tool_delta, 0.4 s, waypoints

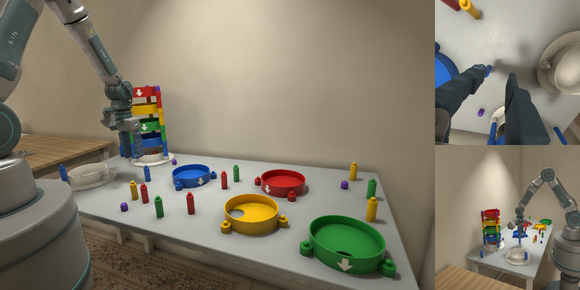R -368 281 904, -2 100 0, -89 -1 45, 42. Base. Camera 397, -2 28 96, 100 6 0

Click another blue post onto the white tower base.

R477461513501499498500 B500500500
